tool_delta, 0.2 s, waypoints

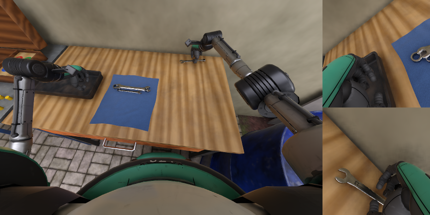R 209 472 615, 1 100 1, -10 0 100, 12, tips 17 28 107, 18 66 108, 6 43 74, -10 40 66, -22 39 60. L -360 405 345, 0 100 0, 0 0 -100, 11, tips 17 -28 107, 18 -66 108, 7 -43 74, -10 -41 66, -22 -39 59. Base. Head 0 54. Camera 1284, 0 88 48, 100 0 0

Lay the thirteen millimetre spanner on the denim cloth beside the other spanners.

R500502506499501501499t500500500m500500500r500500500l501500499 L500500500500500500499t500501500i500501500m500500500r500500500l500500500 B500500500
